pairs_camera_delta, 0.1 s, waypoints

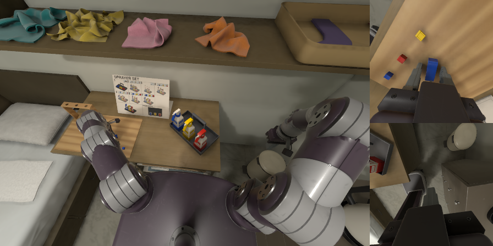R 404 111 674, 0 54 84, 99 9 -6, 0. L -508 100 996, 0 56 83, -44 -75 50, 46. Base. Camera 916, 0 -55 -84

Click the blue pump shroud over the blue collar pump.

R: position x=+0 y=+0 z=+0 rotation rx=+0.1 ry=-0.3 rz=+0.0 grip=+1 | L: position x=+0 y=+0 z=+0 rotation rx=+0.2 ry=+0.8 rz=+0.5 grip=-46 | base forward=+0 left=+0 turn_left=+0.0
